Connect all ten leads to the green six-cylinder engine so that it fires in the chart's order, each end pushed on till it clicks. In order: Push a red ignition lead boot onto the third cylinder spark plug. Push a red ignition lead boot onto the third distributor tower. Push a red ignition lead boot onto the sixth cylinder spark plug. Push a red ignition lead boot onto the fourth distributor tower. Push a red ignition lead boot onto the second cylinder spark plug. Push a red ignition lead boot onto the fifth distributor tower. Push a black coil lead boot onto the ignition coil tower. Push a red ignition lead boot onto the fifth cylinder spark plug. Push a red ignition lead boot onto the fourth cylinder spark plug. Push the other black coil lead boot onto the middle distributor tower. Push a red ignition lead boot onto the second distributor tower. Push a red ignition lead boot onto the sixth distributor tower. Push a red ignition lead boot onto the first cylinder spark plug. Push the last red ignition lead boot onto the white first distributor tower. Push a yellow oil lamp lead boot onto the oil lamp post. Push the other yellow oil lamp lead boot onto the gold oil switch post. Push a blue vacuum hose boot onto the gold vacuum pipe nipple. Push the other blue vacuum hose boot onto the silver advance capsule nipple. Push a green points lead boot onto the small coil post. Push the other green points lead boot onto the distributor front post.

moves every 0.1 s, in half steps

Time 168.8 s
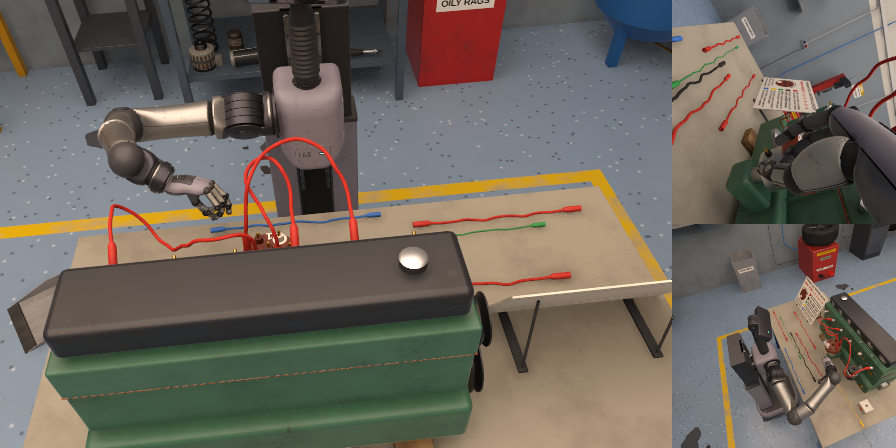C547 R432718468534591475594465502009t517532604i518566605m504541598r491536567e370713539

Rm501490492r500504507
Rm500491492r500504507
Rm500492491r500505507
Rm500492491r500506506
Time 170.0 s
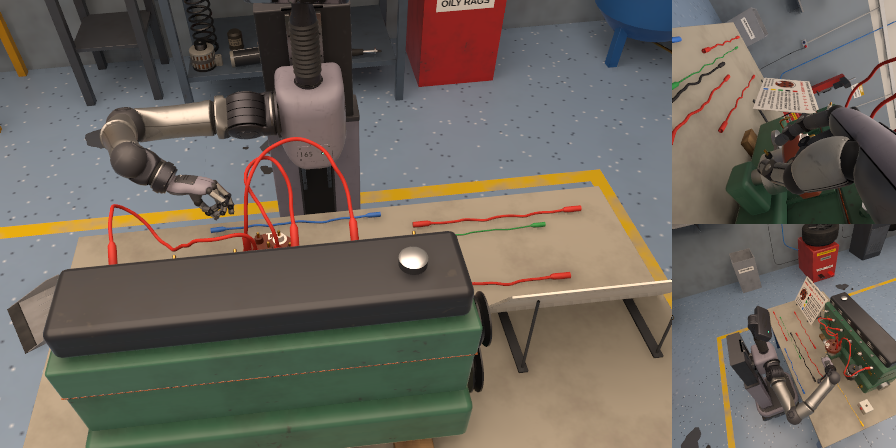C547 R435718469534591475594465502001t517532604i518566605m504525573r490551587e372713540

Rm500501496r500502503 B494530500
Rm500501496r500502503 B492538500
Rm500501496r500502503 B490546500
Rm500501496r499502503 B488553501
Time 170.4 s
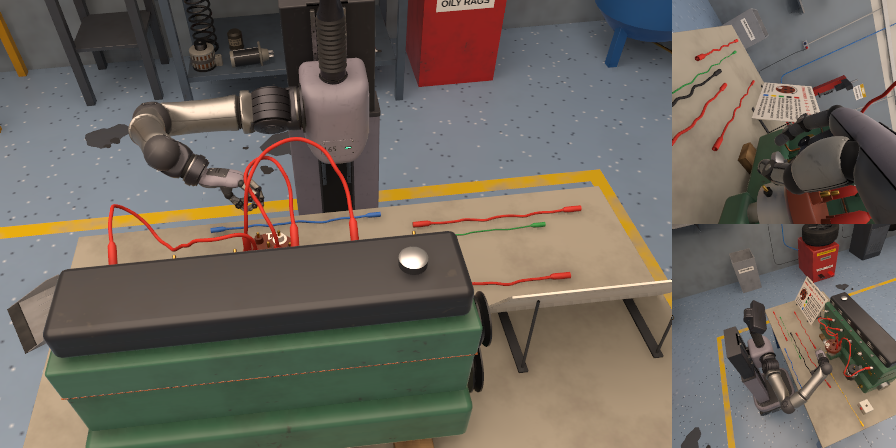C547 R451718474534591475594465502002t517532604i518566605m504527568r490554591e386713544

Rm500502496r499502503 B487559501
Rm500502497r500502503 B486563500
Rr500502503 B485567500
Rr500502503 B484570500
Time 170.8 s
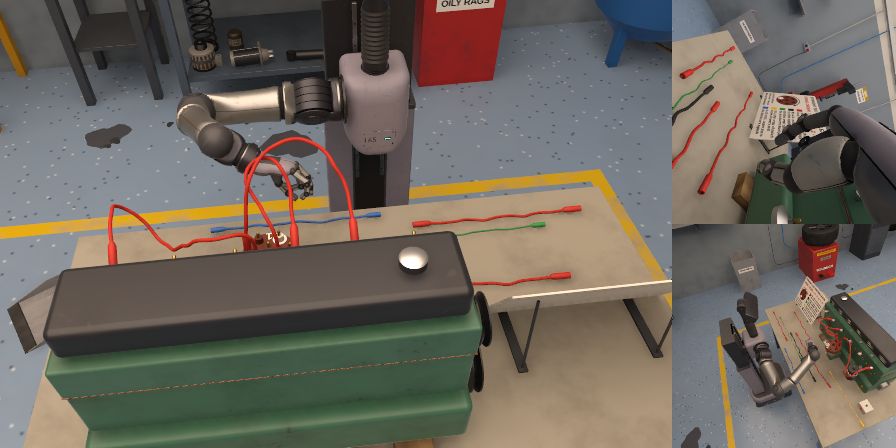C547 R477718482534591475594465502003t517532604i518566605m504529564r490557595e411713552

Rr500503503 B484572501
Rr500503503 B484573501
Rr500503502 B484572501
Rr500503502 B484571500
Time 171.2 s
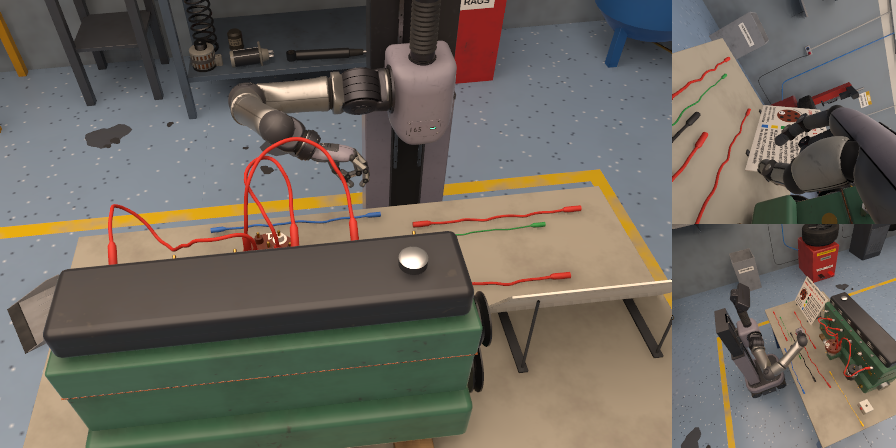C547 R507718491534591475594465502003t517532604i518566605m504529564r490560599e441713560

Rr500504502 B485568500
Rr500503502 B486564500
Rr500503502 B487559500
Rr500503502 B488553500
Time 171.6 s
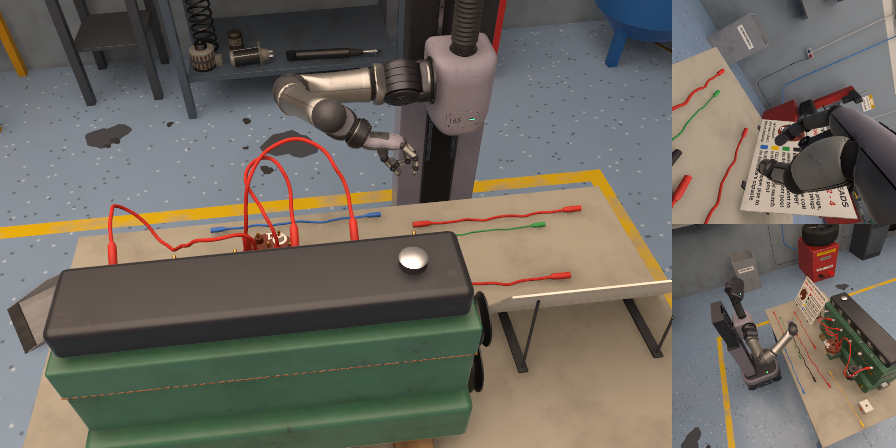C547 R532718499534591475594465502003t517532604i518566605m504529564r490565601e467713569

Rr500502501 B490546501
B491539501
B493531500
B495522500
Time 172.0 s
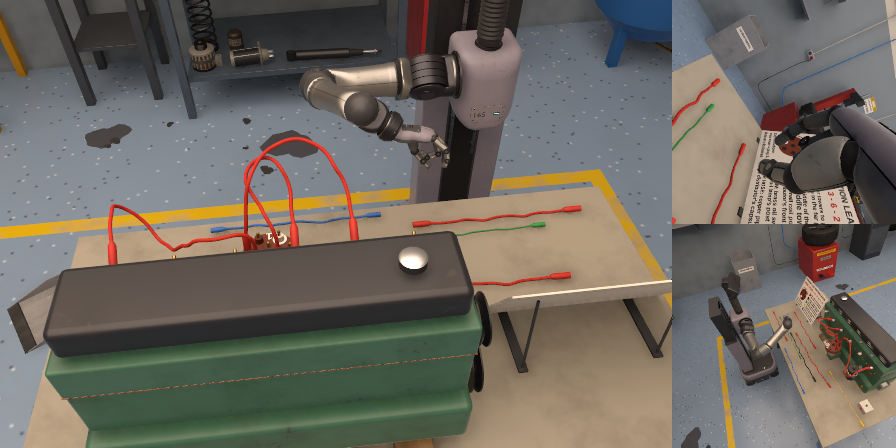C547 R547718503534591475594465502003t517532604i518566605m504529564r490566602e483713574

B497513500
hold
hold
hold
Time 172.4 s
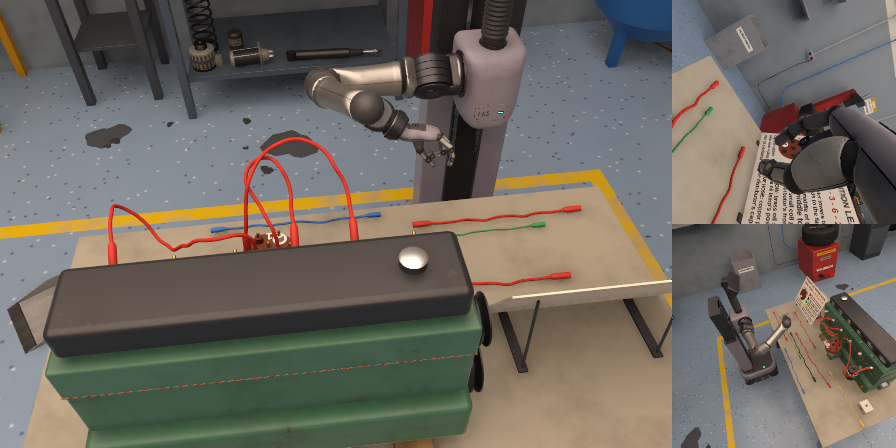C547 R549718504534591475594465502003t517532604i518566605m504529564r490566602e486713575

hold
hold
R503514497507514501500
R500530494514526499500
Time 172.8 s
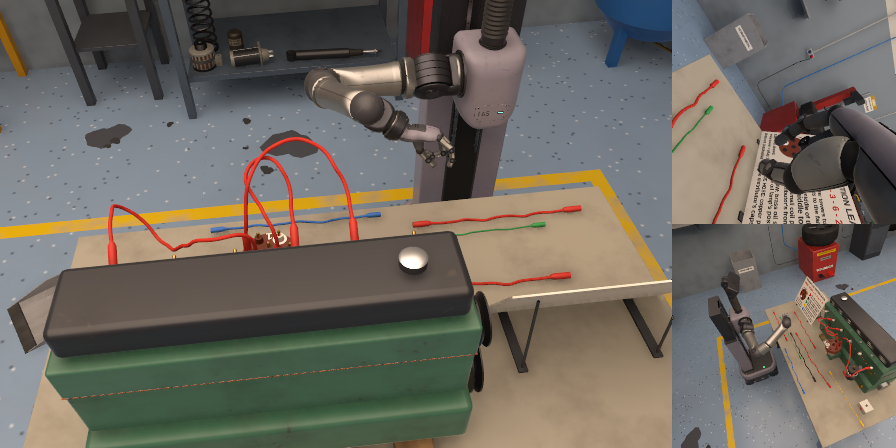C547 R549719504534591476594465499003t517532604i518566605m504529564r490566602e486713575

R500544492520538499500
R500550492523542499500
R501552490523546499500
R501552490523546499500
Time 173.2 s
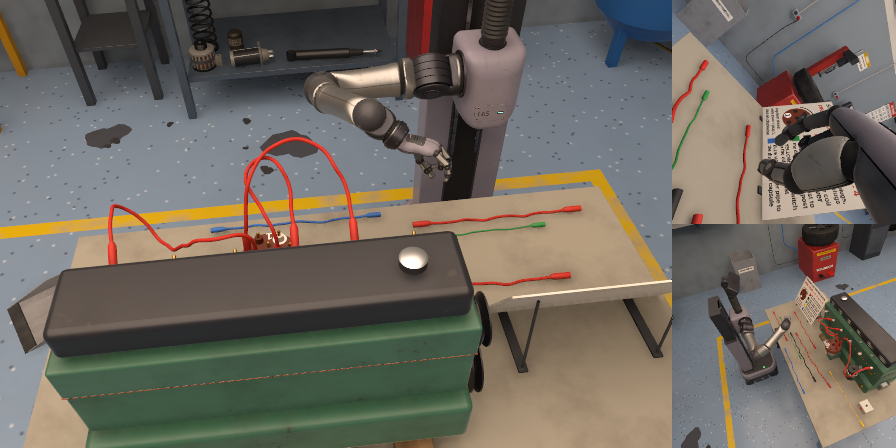C547 R548727502529593480590466474003t517532604i518566605m504529564r490566602e486718577

R501552490521546500500
R501552490521546500500
R501552490521546500500
R501552490521546503500
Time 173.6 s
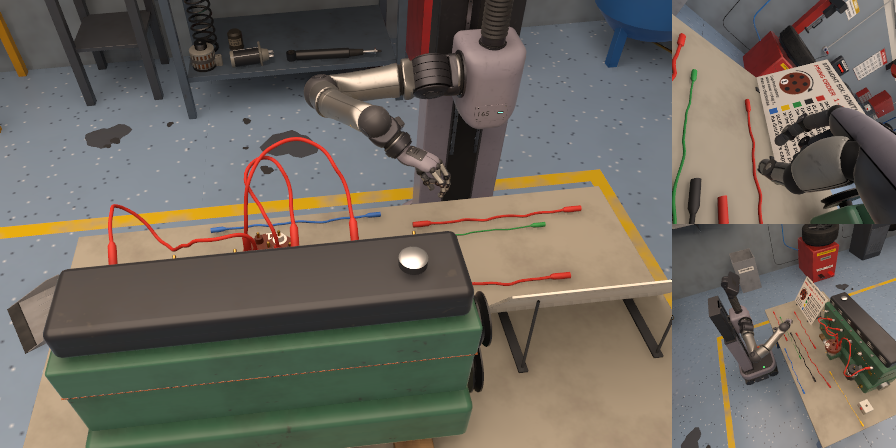C547 R548735501525596484581471449003t517532604i518566605m504529564r490566602e485722580

R501552490521548503500
R501550490519548503500
R501552490519548503500
R501552490517548505500
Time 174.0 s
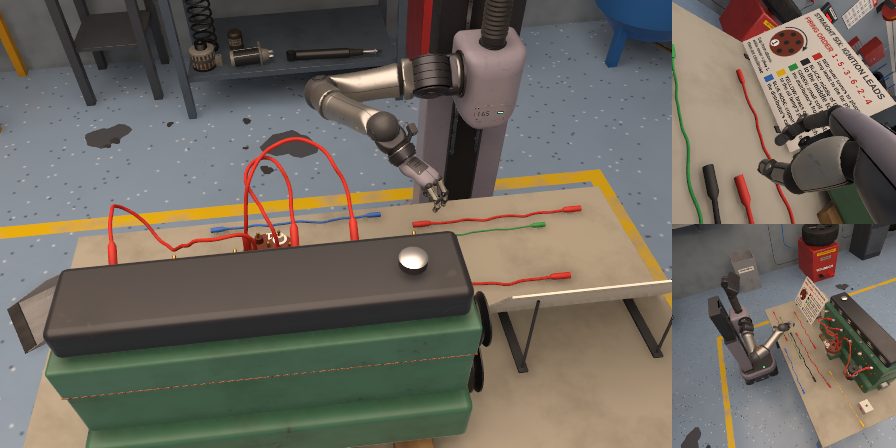C547 R548744499519597489565479427003t517532604i518566605m504529564r490566602e485723581

R501552490517548505500
R501552490516548506500
R501550490516548506500
R501552490516548506500
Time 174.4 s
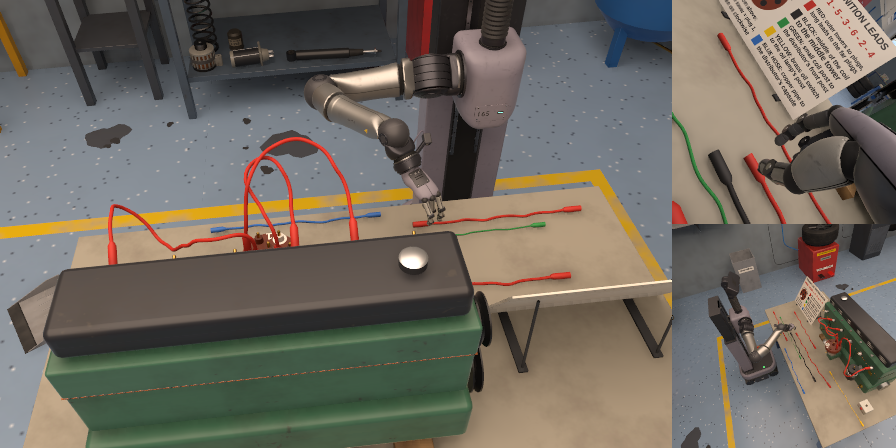C547 R547752498514599494545488411003t517532604i518566605m504529564r490566602e485722580

R501552490516548506500
R499552489515548508500
R499552489513548509500
R501550490512546508500
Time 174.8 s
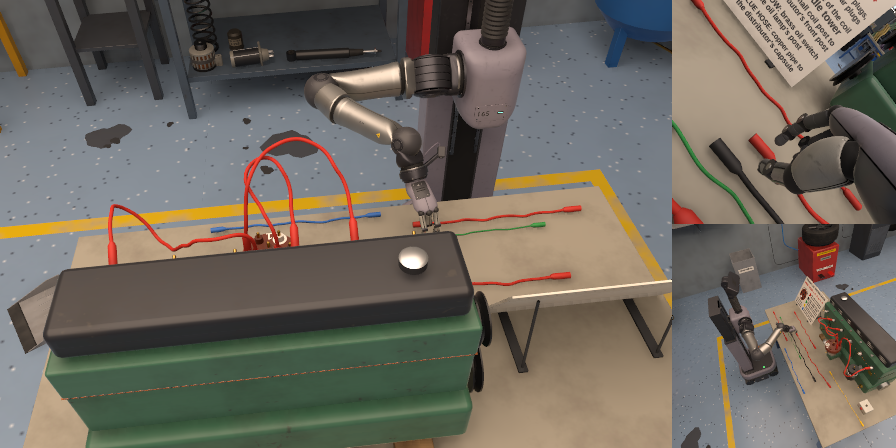C547 R547760496509600499521497402003t517532604i518566605m504529564r490566602e486718576

R501536493507534507500
R501520496504520504500
hold
hold
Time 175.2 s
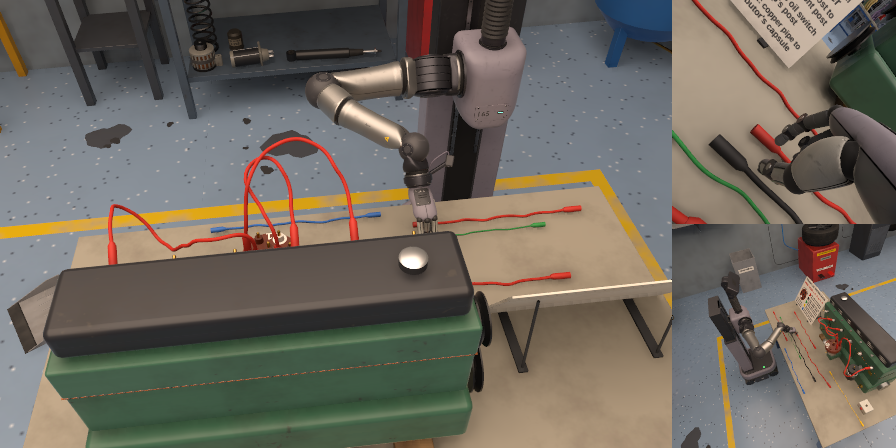C547 R547764496507600501510500400003t517532604i518566605m504529564r490566602e487715571

hold
hold
R513516506
R523530513501502499500
R529542516
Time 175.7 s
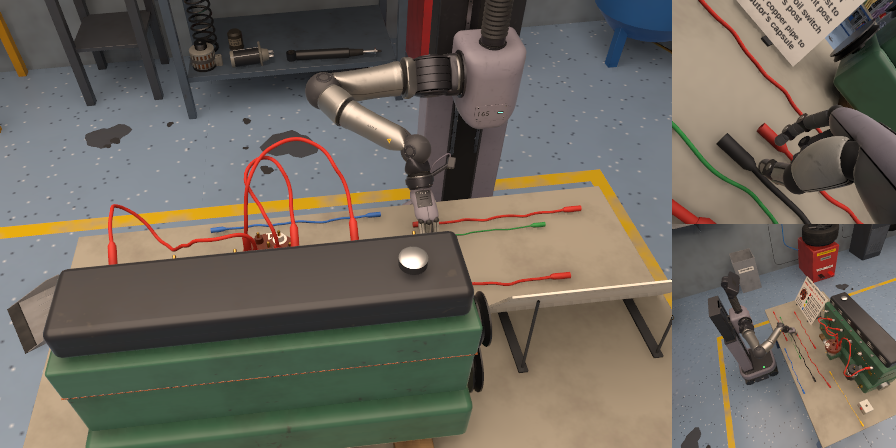C547 R548766497507600501509500400003t517532604i518566605m504529564r490566602e487715571

R526540513
R517534511
R510528507
R506524503
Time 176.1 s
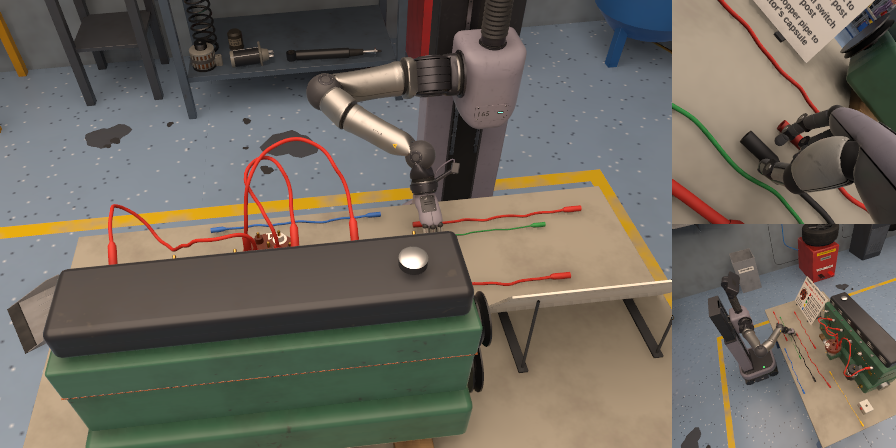C547 R551772498508600501509500400003t517532604i518566605m504529564r490566602e488714568

R501522501
hold
hold
Rt499500501
Rt499501501
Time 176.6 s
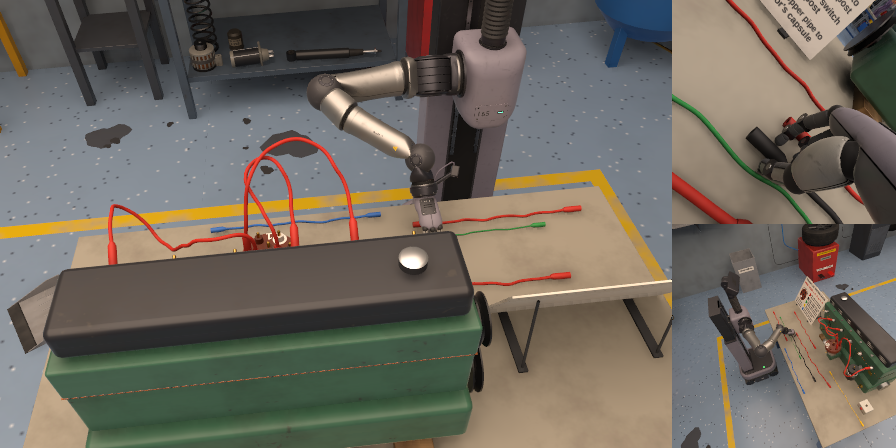C547 R551774498508600501509500400002t517533604i518566605m504529564r490566602e488714568

hold
Rt498501500
Rt499500499
R501502499t500499499
R501498499t500497500
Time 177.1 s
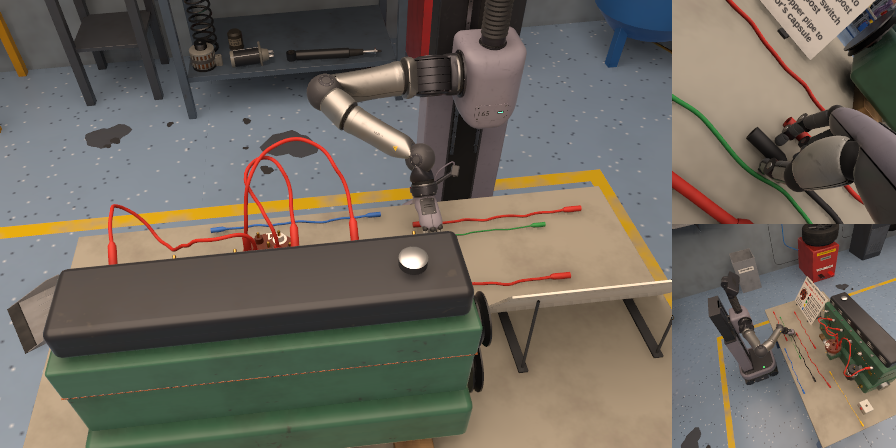C547 R551774498508600501509500400002t517533604i518566605m504529564r490566602e488714568

Rt501498499
Rt501500500
Rt500501500
Rt499501501
hold
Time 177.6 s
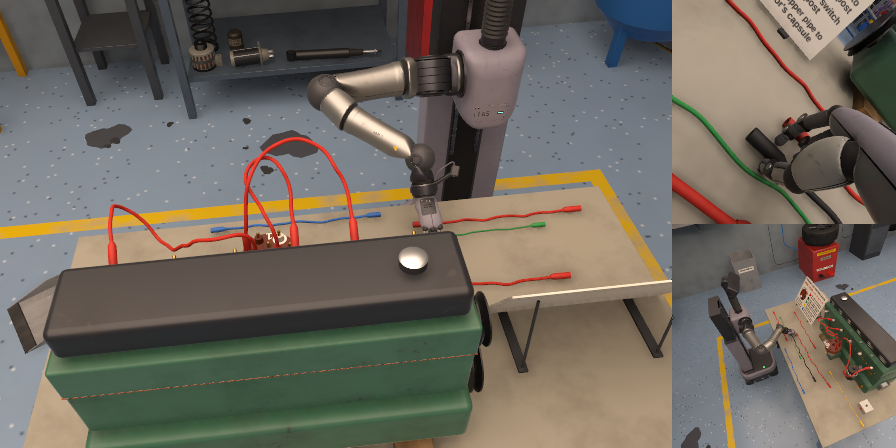C547 R551774498508600501509500400002t517532605i518566605m504529564r490566602e488714568

hold
Ri500495500
Ri501496501
Ri502496501
Ri501496501
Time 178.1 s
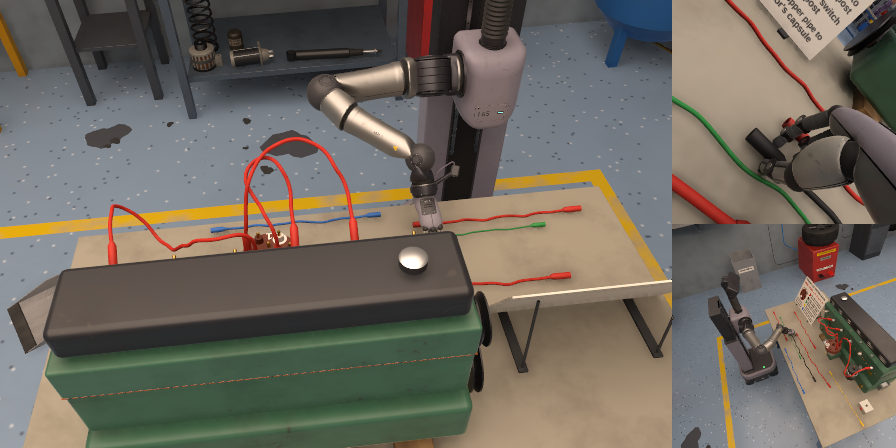C547 R551774498508600501509500400001t517533605i519563606m504529564r490566602e488714568

hold
Ri500496501
Ri500496501
Ri500496500
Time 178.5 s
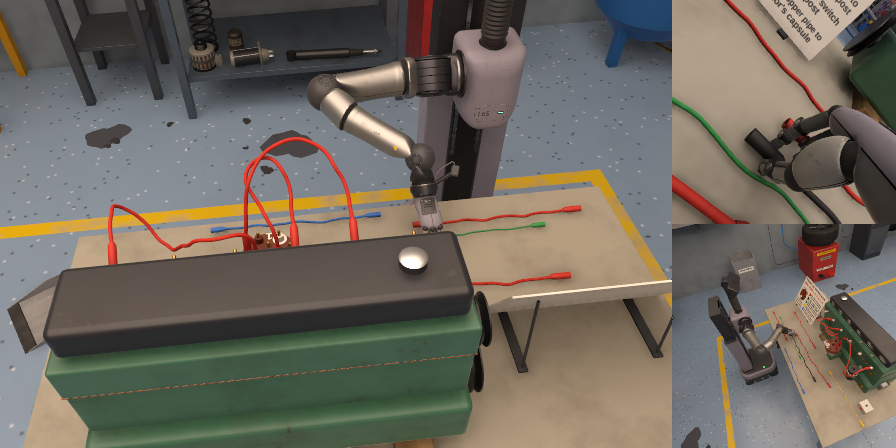C547 R551773498508600501509500400000t517533605i519559607m504529564r490566602e488714568

Ri499493499
Ri499494499
hold
Rt501501499
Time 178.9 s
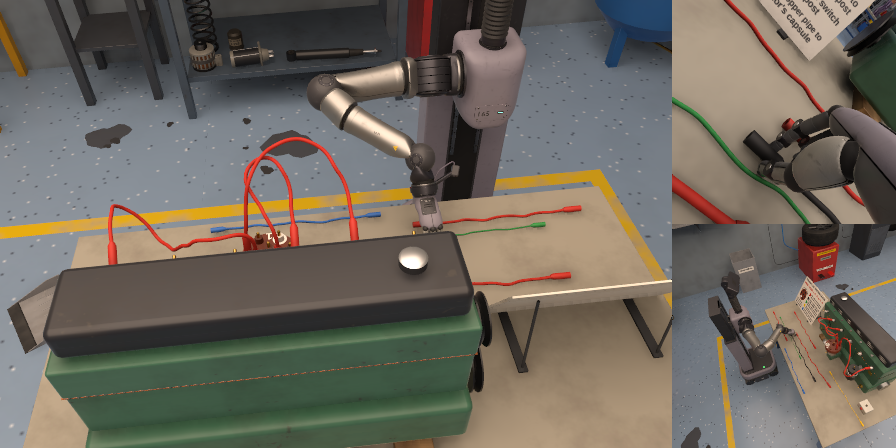C547 R551773498508600501509500400000t516531605i519556607m504529564r490566602e488714568

hold
Rt501501499
Rt501504498
Rt501506498
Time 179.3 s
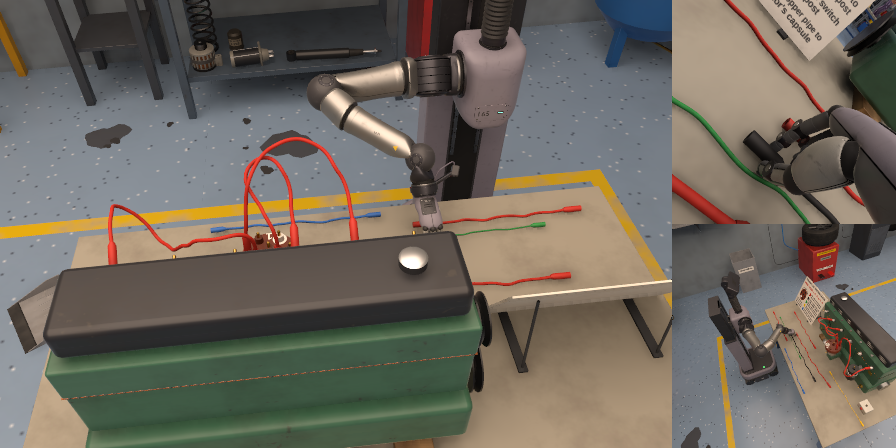C547 R551773498508600501509500400000t517531605i518556607m504529564r490566602e488714568

Rt502508498
R500500500t502509498
Rt501509498
Rt501509498
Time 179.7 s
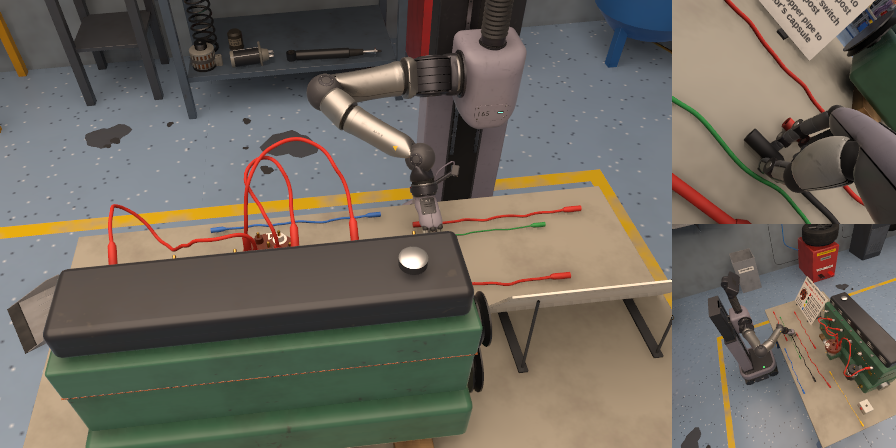C547 R551773498508600501509500400000t518534604i519557607m504529564r490566602e488714568

hold
Rt501506499
Rt501504499
Rt501502499
